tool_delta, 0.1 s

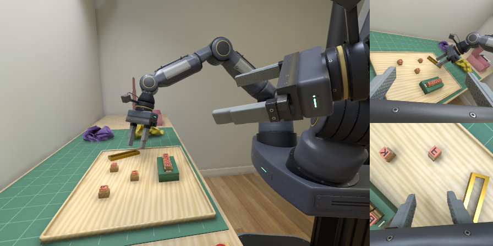R -175 208 622, -19 93 -32, -87 0 50, 49. L 80 16 298, -78 23 58, 45 -44 78, 110. Camera 285, 0 21 98, 100 0 0

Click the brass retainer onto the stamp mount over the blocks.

R488551500490501524500 L500500500500500500500
